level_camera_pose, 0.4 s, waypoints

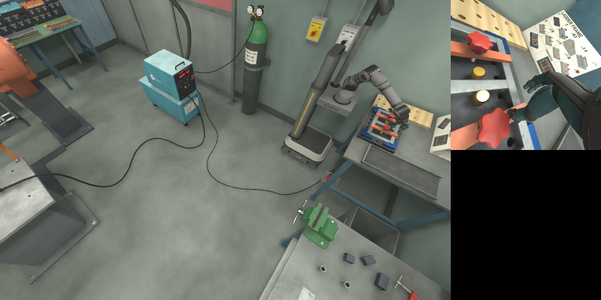R 1212 1054 886, 0 100 0, 100 0 -2, 54, tips 19 8 104, 18 76 106, 4 75 105. Base. Camera 1325, -1 83 56, 100 2 0
R803763472500600500600500498054t500500500i500500500m500500500 B500500500

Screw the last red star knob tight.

R789764476500600500600500502063t493491500
